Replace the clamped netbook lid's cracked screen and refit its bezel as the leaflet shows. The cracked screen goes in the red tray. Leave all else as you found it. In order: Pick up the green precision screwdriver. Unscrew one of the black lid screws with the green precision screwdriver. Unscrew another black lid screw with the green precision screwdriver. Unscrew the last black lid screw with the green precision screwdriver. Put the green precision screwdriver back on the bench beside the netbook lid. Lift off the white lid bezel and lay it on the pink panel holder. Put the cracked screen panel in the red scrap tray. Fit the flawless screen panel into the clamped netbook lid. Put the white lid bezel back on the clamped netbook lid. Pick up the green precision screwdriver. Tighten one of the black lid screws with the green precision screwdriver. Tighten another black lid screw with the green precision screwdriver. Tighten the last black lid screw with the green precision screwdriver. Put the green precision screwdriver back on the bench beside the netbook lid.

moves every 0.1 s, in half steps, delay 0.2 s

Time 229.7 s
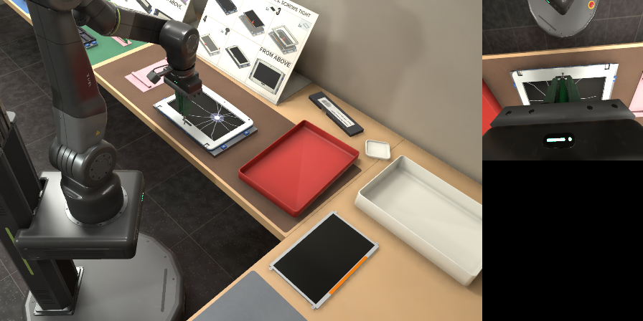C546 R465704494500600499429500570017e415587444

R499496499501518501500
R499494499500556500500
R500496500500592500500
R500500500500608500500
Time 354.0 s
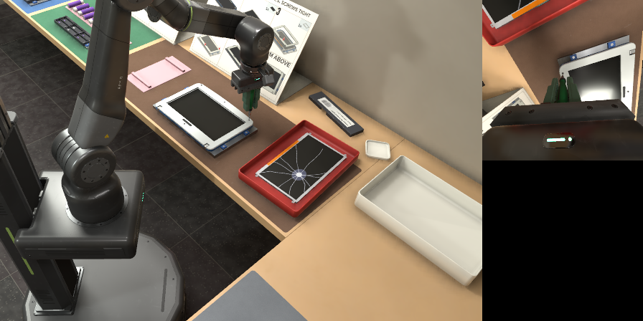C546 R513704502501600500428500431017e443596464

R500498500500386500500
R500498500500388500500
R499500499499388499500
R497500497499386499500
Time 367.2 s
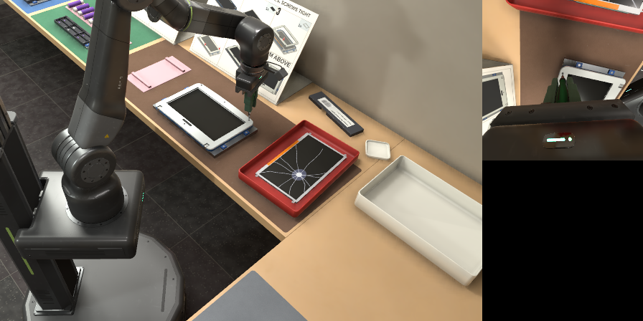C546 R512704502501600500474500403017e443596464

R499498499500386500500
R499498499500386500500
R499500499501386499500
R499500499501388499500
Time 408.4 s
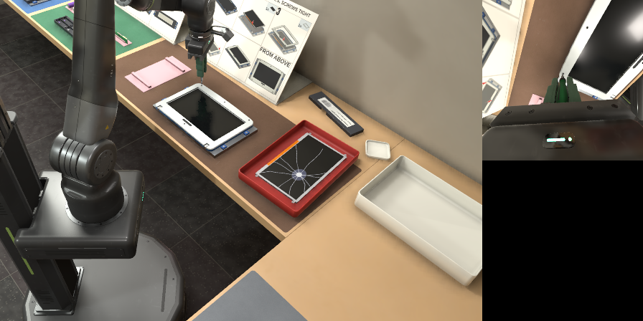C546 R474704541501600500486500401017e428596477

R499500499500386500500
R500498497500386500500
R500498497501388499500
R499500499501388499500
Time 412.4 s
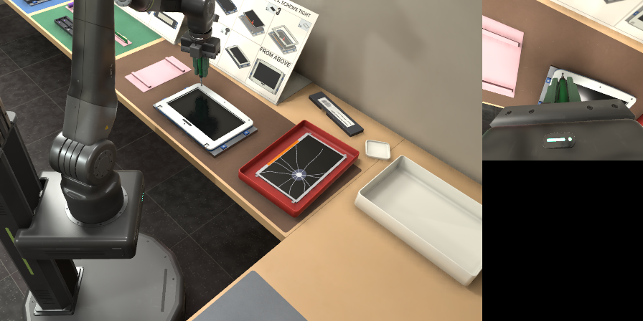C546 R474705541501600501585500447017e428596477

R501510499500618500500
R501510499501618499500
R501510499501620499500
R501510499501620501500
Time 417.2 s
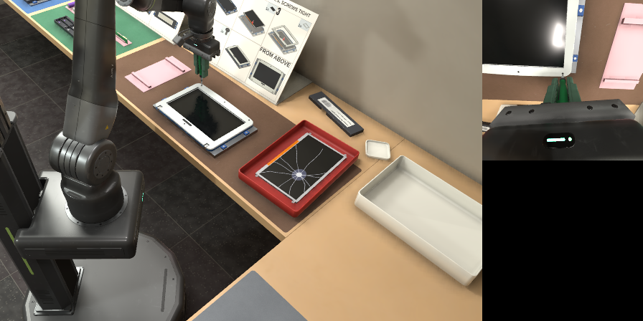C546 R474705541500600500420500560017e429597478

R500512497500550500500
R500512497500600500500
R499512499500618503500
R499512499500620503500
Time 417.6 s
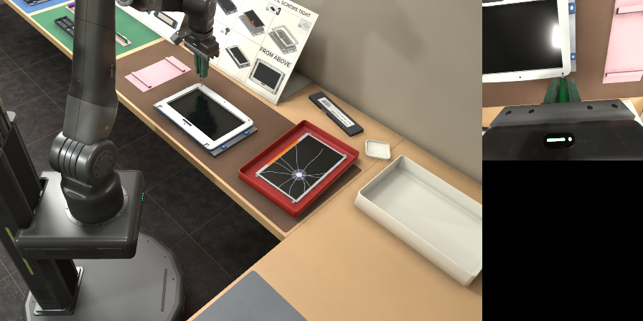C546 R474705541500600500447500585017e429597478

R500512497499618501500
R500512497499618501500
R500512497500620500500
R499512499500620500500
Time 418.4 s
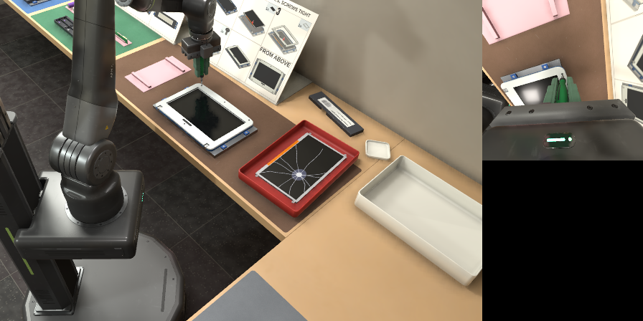C546 R474705541500600502590499544017e429596477

R500512497501620501500
R500512497501618501500
R500512497500618503500
R499512499500620503500
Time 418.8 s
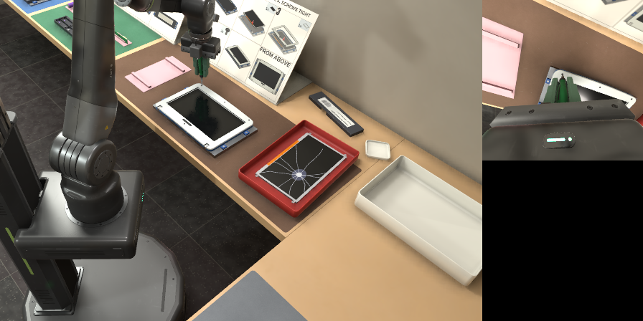C546 R474705541502600502585499447017e428596477

R499512499501620501500
R500512497501618501500
R500512497501618501500
R500512497500620500500
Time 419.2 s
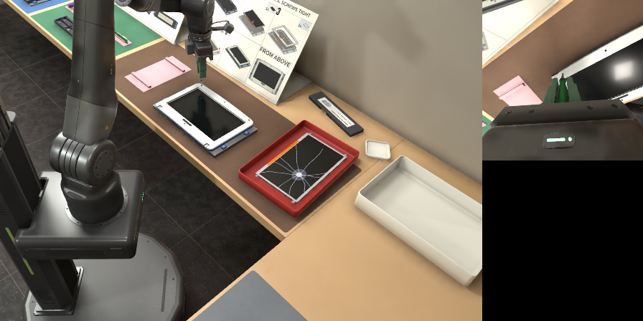C546 R474705541502600501512500401017e428596477

R500512497500620500500
R500512497501620501500
R500512497501620501500
R500512497500618503500
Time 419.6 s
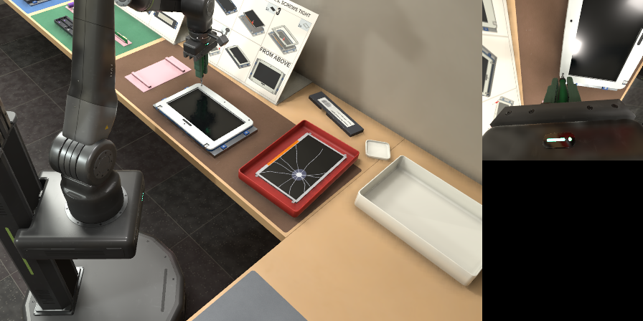C546 R474705541502600500429501429017e428597477

R500512497499618501500
R500512497500612500500
R500512497500570500500
hold
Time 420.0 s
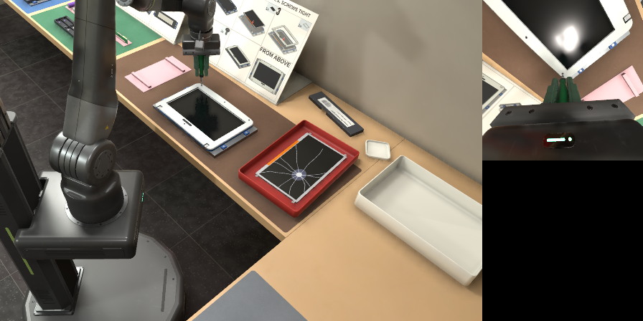C546 R474705541500600499400500499017e429597478

R500512497500506500500
hold
hold
hold
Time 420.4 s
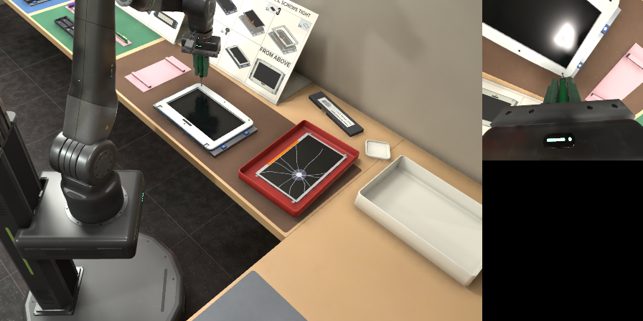C546 R474705541500600500402500518017e429597478

hold
hold
hold
hold
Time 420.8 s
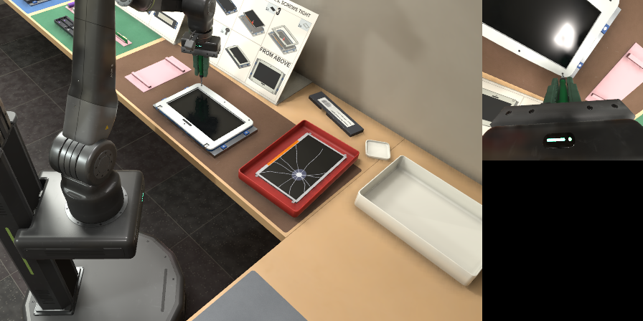C546 R474705541500600500402500518017e428597478

hold
hold
R500504497499496501500
R500496497499484501500
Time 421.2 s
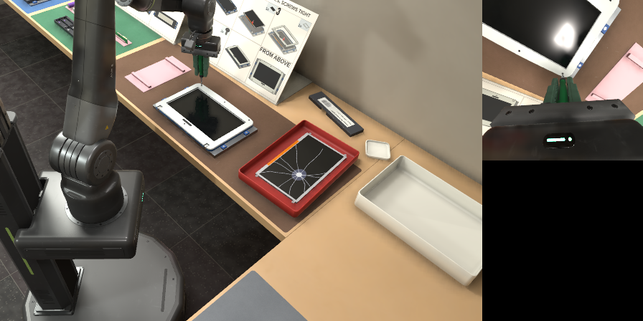C546 R474705541500600500402500519017e428597478

R500494497500446500500
R500494497501408499500
R500498497500392500500
R500498500500390500500
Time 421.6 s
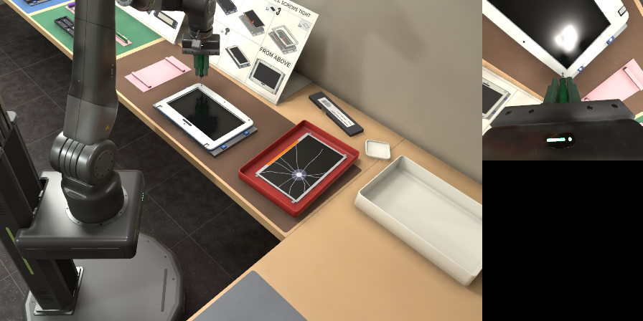C546 R474704541500600499401500488017e428597477

R500498500500390500500
R500498497500390500500
R500500497500388500500
R500500500500388500500
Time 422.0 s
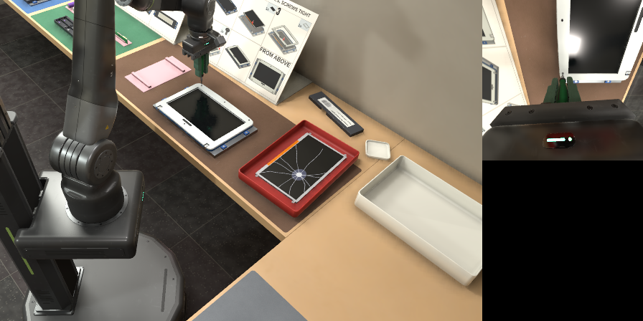C546 R474704541501600500452500412017e428596477

R500498500500390500500
R499498499501390499500
R500500497501390499500
R500500497499390499500
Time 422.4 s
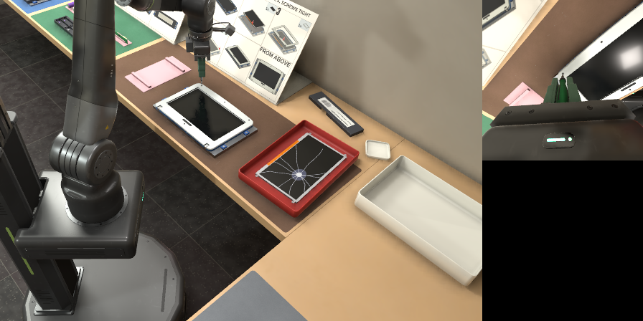C546 R474704541501600501535501407017e428596476

R499500499499388499500
R499500499500394500500
R499508499500430500500
R499514499500466500500
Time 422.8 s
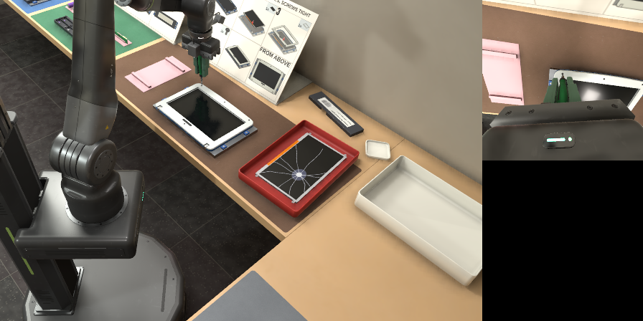C546 R474704541501600501593500464017e428596476

R499512499500486500500
hold
hold
hold
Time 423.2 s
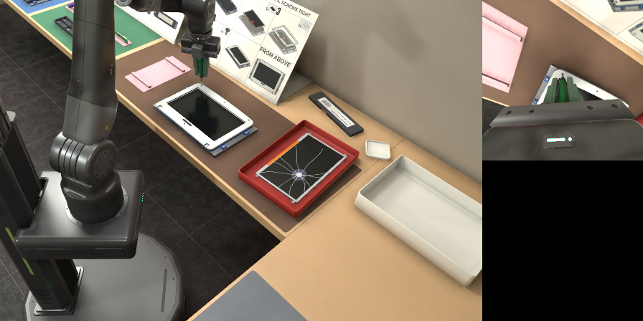C546 R474705541501600502598499480017e428596477

R500512497500552500500
R500512497501600501500
R500512497501616501500
R499512499500618500500
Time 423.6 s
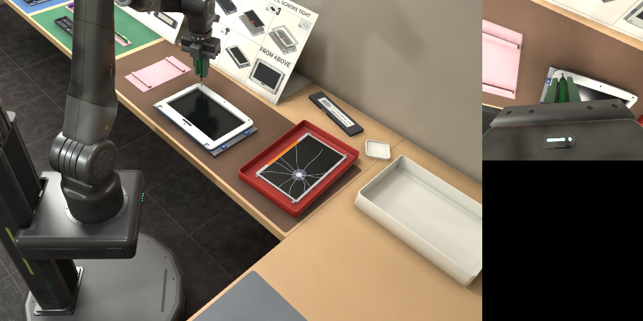C546 R474705541501600502584500446017e428596477

R499512499499618501500
R500512497501618501500
R500512497501618501500
R500512497501618501500
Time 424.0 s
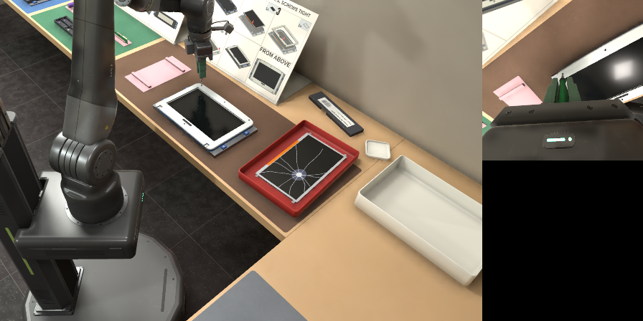C546 R474705541502600500522500402017e428596477

R500512497501618501500
R500512497500618500500
R500512497500620500500
R500512497500620500500
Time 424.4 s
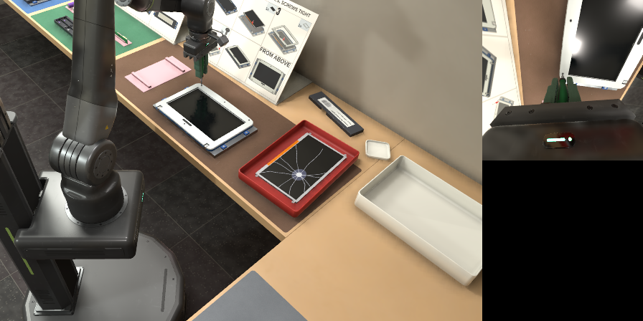C546 R474705541501600500430501429017e428597478

R501512499501618501500
R501512499500610500500
R500512497500570500500
hold
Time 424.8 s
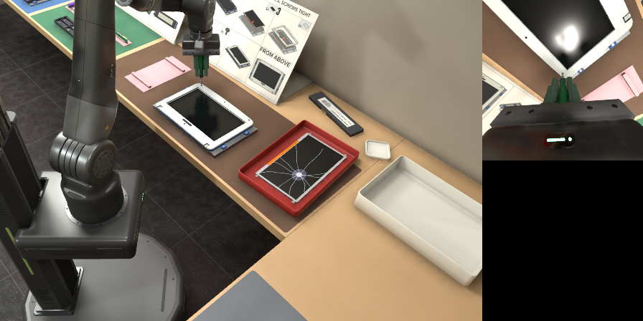C546 R474705541500600499400500508017e429597478

hold
R500512497499502501500
hold
hold
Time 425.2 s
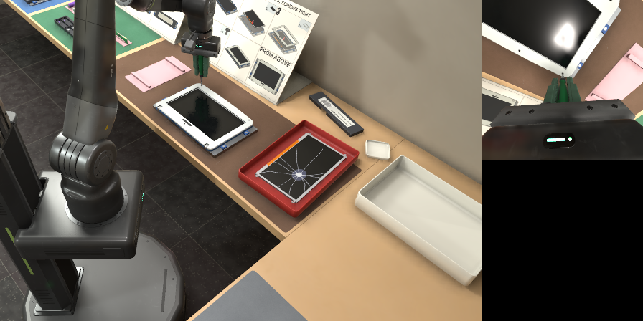C546 R474705541500600500402500518017e428597478

R500504497
R500494497500498500500
R500482492500484500500
R498470486500464500500
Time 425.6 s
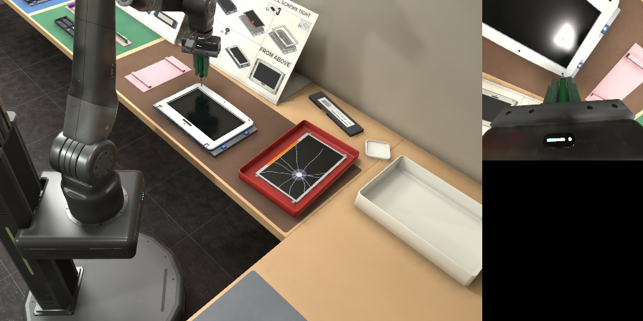C546 R474705541500600499402500517017e428597477

R496476479500436500500
R497488473500412500500
R497496470500398500500
R494498467499392499500
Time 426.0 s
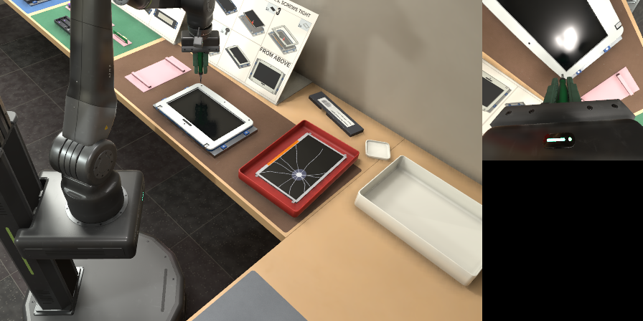C546 R473700537500600499404500471017e427594472

R494498467499392499500
R494498467500392500500
R495498469500390500500
R495498469500390500500
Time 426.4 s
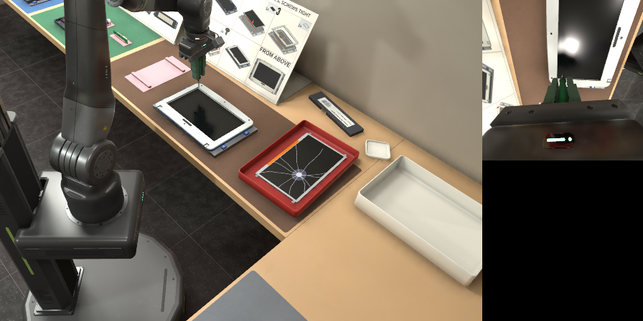C546 R472700531502600499448500415017e425593468

R494498467500392500500
R492498469499392499500
R492498469499390499500
R492498469500390500500
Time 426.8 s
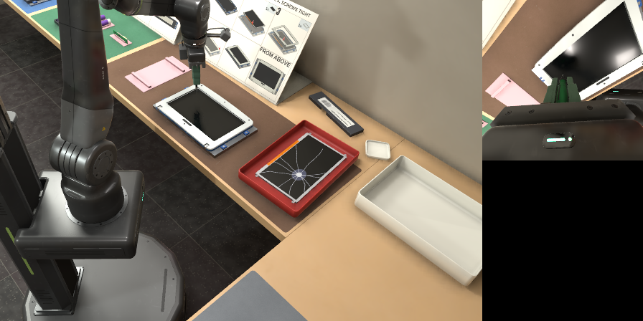C546 R471700523502600501539500408017e423591461

R494498467500392500500
R494498467499392499500
R494498467499390499500
R492498469500390500500
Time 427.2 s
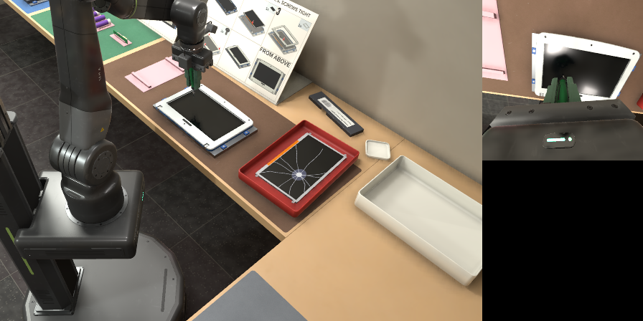C546 R469700516501600502595500468017e420589456

R491498467499392501500
R492498466499392499500
R492498466499390499500
R494498467500390500500
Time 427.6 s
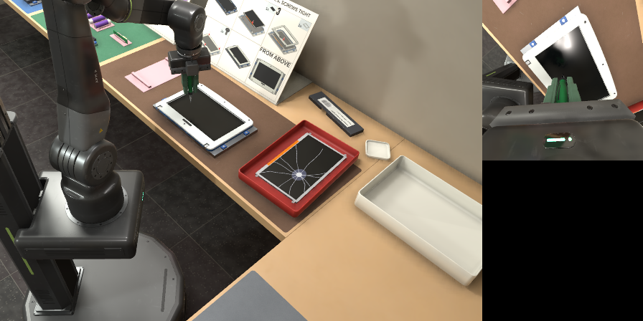C546 R468699509500600501587500549017e418588451

R494500467500392500500
R494500464500392500500
R494498464500390500500
R494498467500390500500
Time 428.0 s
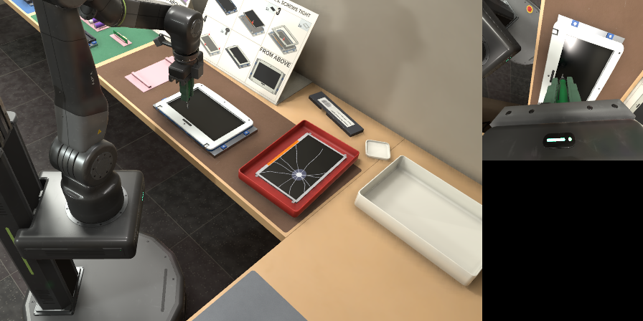C546 R466699502499600501521500598017e416587446

R495500469499396499500
R495502472499406499500
R496506479500430500500
R498512486500456500500
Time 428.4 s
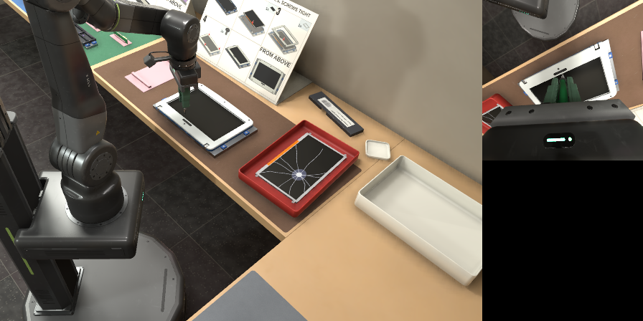C546 R465699495500600499445500584017e413587441

R500512494500480500500
R500508497
hold
hold
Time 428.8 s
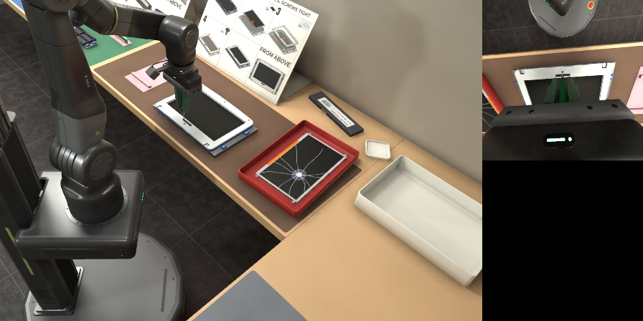C546 R465702494500600499429500571017e414587441

R500500500
hold
R500500500500498500500
hold
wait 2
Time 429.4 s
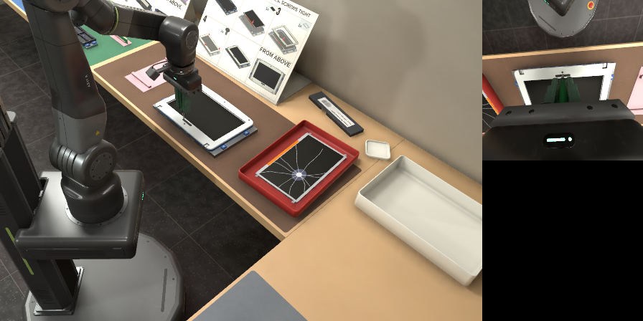C546 R465702494500600499429500570017e414587442

hold
R501500499
hold
R501500499
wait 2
R501506499
R501514499
R501518499501500501500
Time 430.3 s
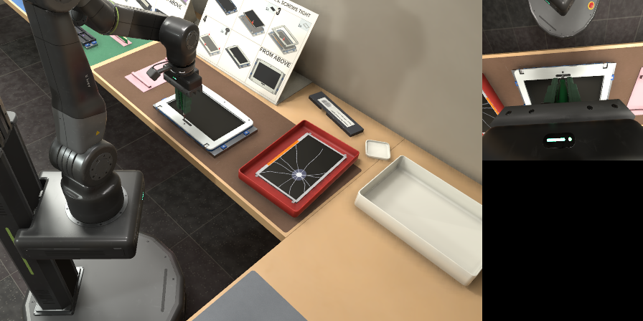C546 R465703494500600499429500570017e414587442

R501516499
R500512500
hold
hold
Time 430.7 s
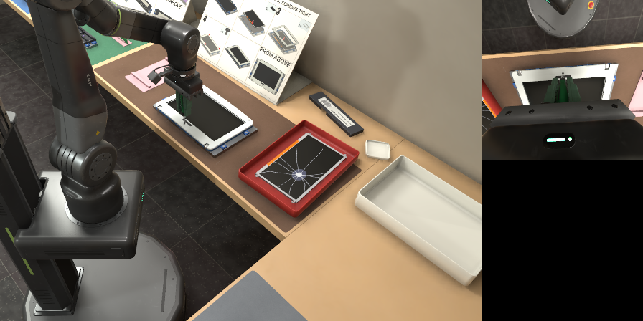C546 R465704494499600500429500570017e415587444

R500512500500550500500
R500512500500600500500
R500512500500616500500
R500512500501618501500
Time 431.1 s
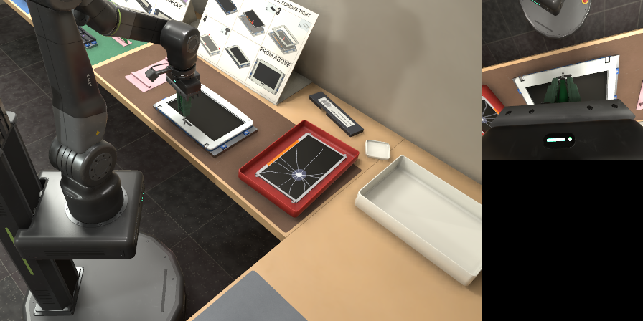C546 R465704494499600499449500586017e415587444

R500512500501618501500
R500512500500618500500
R500512500500618500500
R500512500501616499500
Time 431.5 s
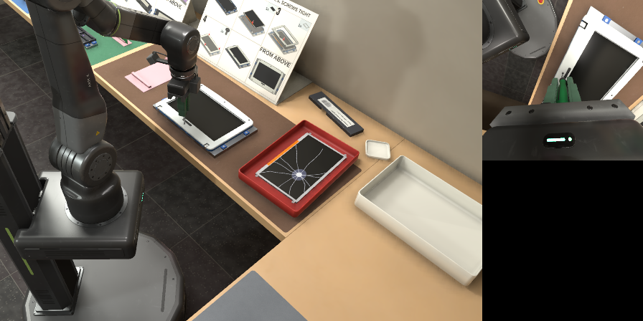C546 R465705493499600501546500589017e415587443

R501512501503616500500
R501512501501618501500
R501512501501618501500
R501512501500618500500
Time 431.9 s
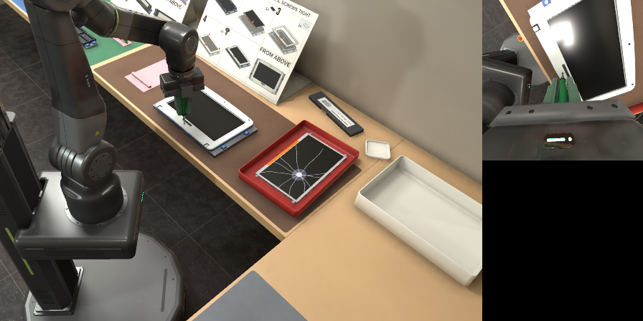C546 R465705493500600502595500531017e414587443

R501512501500618500500
R501512501501618499500
R501512501501618499500
R503512500503618500500
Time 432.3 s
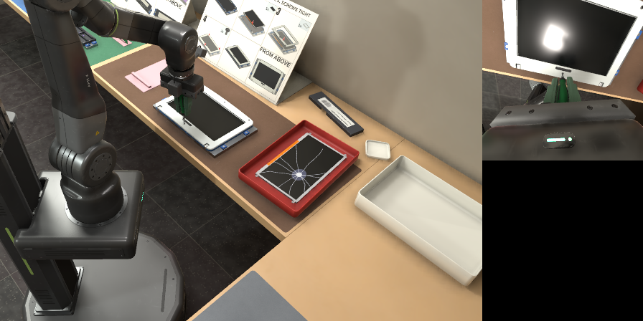C546 R465705494501600501583500445017e414587443

R503512500501618501500
R503512500500618500500
R503512500500618500500
R503512500501618499500
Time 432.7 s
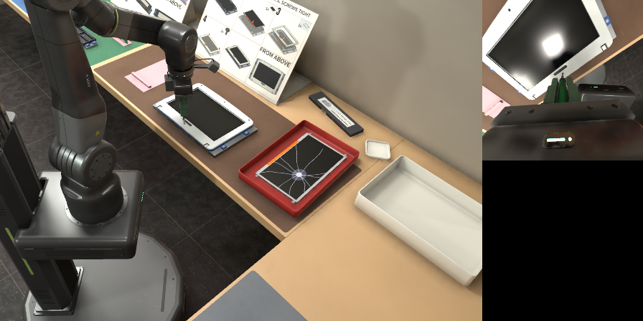C546 R465705494501600500497500400017e415587443

R503512500501618499500
R503512500500616500500
R503512500500616500500
R501512499500618500500
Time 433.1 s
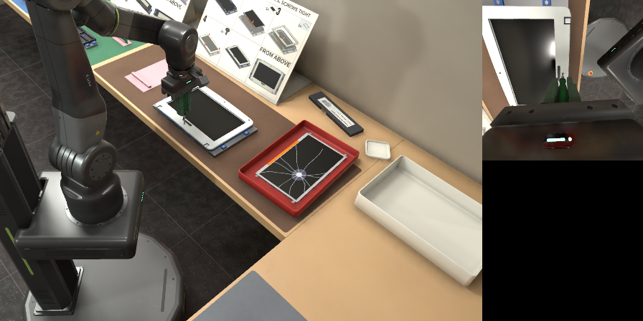C546 R465705494500600499420500439017e415587444

R501512499501618499500
R501512499500610500500
R501512499500568500500
R501512501499524499500
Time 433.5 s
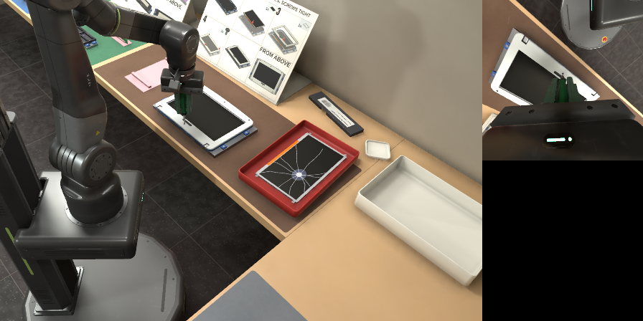C546 R465705494500600500401500512017e415587444

hold
hold
R501504499503496500500
R501496499501482499500
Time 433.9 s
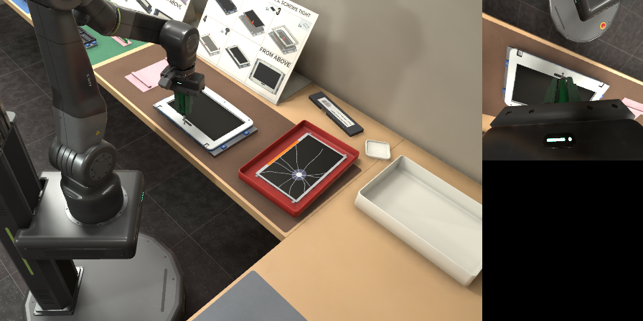C546 R465705494500600499405500532017e415587444

R501496499500444500500
R500498500500406500500
R500498500500390500500
R500498500500386500500
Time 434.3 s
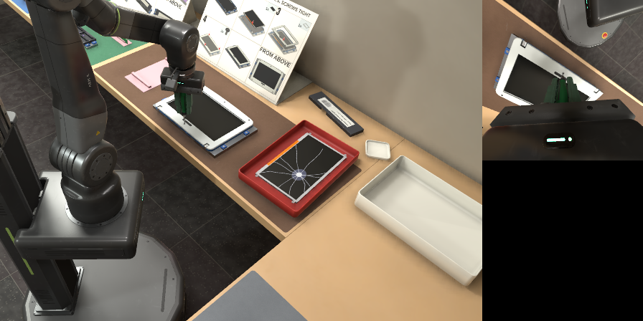C546 R465704494500600499400500491017e415587443

R500500500500386500500
R500500500500388500500
R500500500501388499500
R500500500501386499500
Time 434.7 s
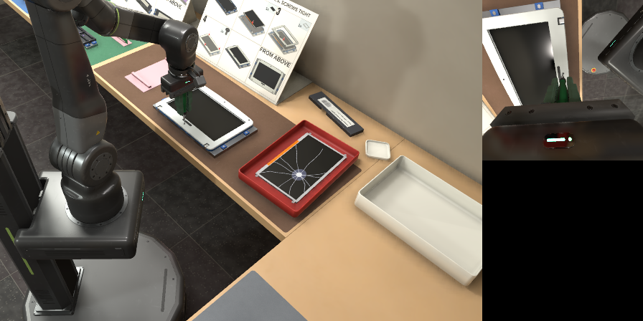C546 R465704494501600499435500424017e414587443

R499500499500386500500
R500500497499386499500
R500500497499386499500
R499500499500386500500
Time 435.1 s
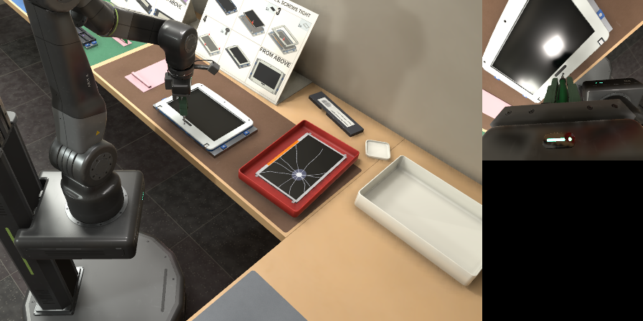C546 R465704494502600501527501404017e414587442

R500500500500388500500
R500498500499388499500
R499500499499386499500
R499500499500386500500
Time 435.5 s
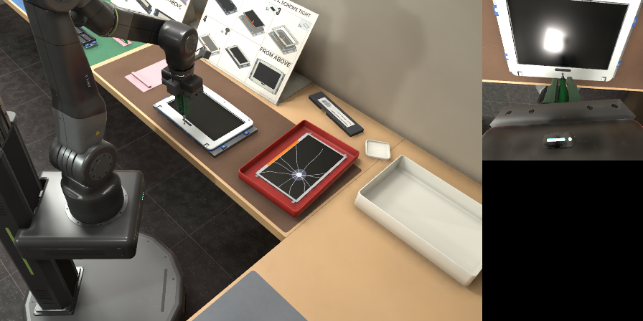C546 R465704494501600502591500459017e414587442

R500500497500386500500
R501500499500386500500
R501500499500386500500
R501498499501386499500
